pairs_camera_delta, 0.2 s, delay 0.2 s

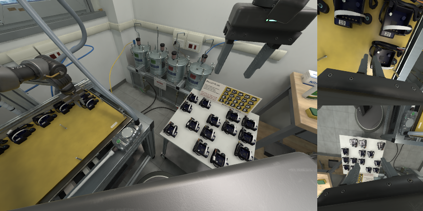R 190 -90 270, 0 63 78, -96 -21 17, 62. L -508 -9 696, -7 58 81, 58 -64 51, 14. Base. Head -9 51. Camera 1463, 0 -62 -78

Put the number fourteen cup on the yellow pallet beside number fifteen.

R: position x=-1 y=+0 z=-1 rotation rx=+0.0 ry=+0.0 rz=+0.0 | L: position x=-49 y=+30 z=-88 rotation rx=+0.0 ry=+0.1 rz=-0.1 | base forward=+0 left=+0 turn_left=+0.0 | head pan=-0.1 tilt=+0.0
